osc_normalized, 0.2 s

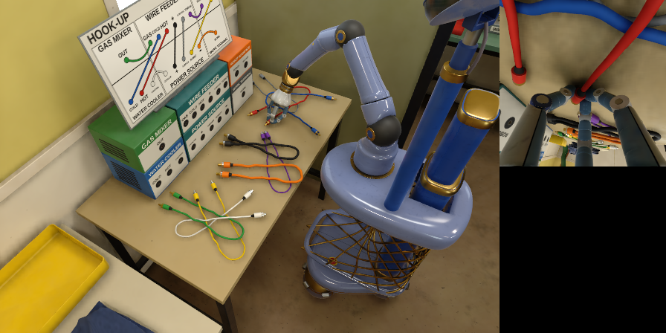R 539 -94 818, 19 43 -88, -92 39 0, 11, tips 0 -20 151, 9 6 147, -5 8 146. Base. Camera -34 956 1911, 36 -53 -76, -85 -52 -4

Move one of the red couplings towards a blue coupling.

[0.000, 0.000, 0.000, 0.000, 0.000, 0.000, 1.00, 0.000, 0.000, 0.000, 0.000, 0.000, 0.000, 0.000, 0.000, 0.000, 0.000, 0.000, 0.000]
